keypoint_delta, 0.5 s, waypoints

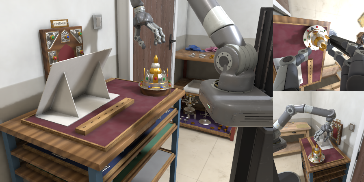R 68 200 1371, 27 95 -14, 84 -31 -45, 53, tips 0 -35 178, 30 81 178, 0 42 179, -30 81 178. Base. Camera 486, 0 34 94, 100 0 0

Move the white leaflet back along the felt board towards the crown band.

R500500500417531545583470456t500445500i500506502m500545501r500509501 B500500500
